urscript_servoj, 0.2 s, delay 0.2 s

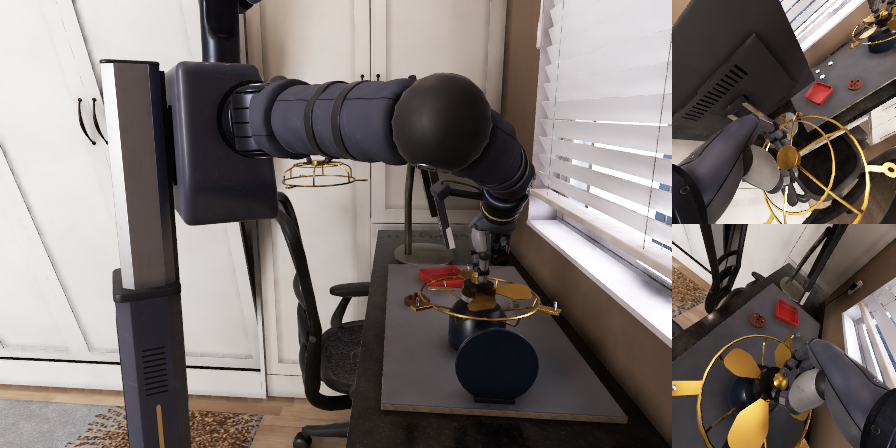R joints 94 81 -110 116 103 -42 -34, 465 -291 161, 0 0 -100, 51 86 0, 10, tips 15 29 124, 16 65 125, 7 45 63, -10 43 56, -22 42 51. L joints 91 99 -72 135 97 -66 9, 404 321 326, 0 0 -100, -87 49 0, 33, tips 15 -24 124, 23 -71 126, 7 -72 125, -10 -43 56, -22 -42 51. Torso joints 712. Base. Camera -117 -932 454, 41 88 -23, 91 -42 -2
servoj([1.6404, 1.4061, -1.9134, 2.0228, 1.8035, -0.7308, -0.5987]) # right
rq_move(228) # right
set_thumb([0.015, 0.029, 0.124]) # right
set_index([0.016, 0.065, 0.125]) # right
set_middle([0.007, 0.045, 0.063]) # right
set_ring([-0.010, 0.043, 0.056]) # right
set_little([-0.022, 0.042, 0.051]) # right
servoj([1.5837, 1.7205, -1.2553, 2.3514, 1.6969, -1.1486, 0.1493]) # left
rq_move(167) # left
set_thumb([0.015, -0.024, 0.124]) # left
set_index([0.023, -0.071, 0.126]) # left
set_middle([0.007, -0.072, 0.125]) # left
set_ring([-0.010, -0.043, 0.056]) # left
set_little([-0.022, -0.042, 0.051]) # left
set_torso([0.712])
set_base([0.000, 0.000, 0.0000])

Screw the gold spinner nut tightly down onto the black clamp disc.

servoj([1.6268, 1.4583, -1.9268, 2.2201, 1.1059, -0.7056, 0.4430]) # right
rq_move(255) # right
set_thumb([0.018, 0.049, 0.118]) # right
set_index([0.018, 0.047, 0.119]) # right
set_little([-0.021, 0.041, 0.052]) # right
servoj([1.5844, 1.7199, -1.2540, 2.3517, 1.6973, -1.1506, 0.1506]) # left
rq_move(207) # left
set_thumb([0.018, -0.043, 0.119]) # left
set_index([0.024, -0.062, 0.123]) # left
set_middle([0.005, -0.062, 0.121]) # left
set_little([-0.021, -0.042, 0.051]) # left
set_base([0.000, 0.000, -0.0005])
